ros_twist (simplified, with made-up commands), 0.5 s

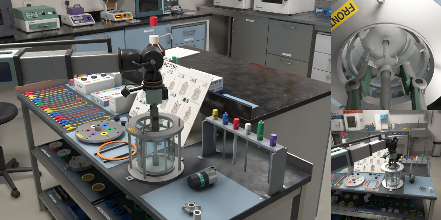R 663 -370 959, 1 0 -100, 51 86 0, 43. Base. Camera -18 -1361 1501, 55 75 -38, 80 -60 -2

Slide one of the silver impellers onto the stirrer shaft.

twist: {linear: {x: -0.001, y: 0.001, z: 0.008}, angular: {x: 0.00, y: 0.00, z: 0.00}}
gripper: {position: 0.056}
cmd_vel: {linear: {x: 0.000, y: 0.000}, angular: {z: 0.000}}
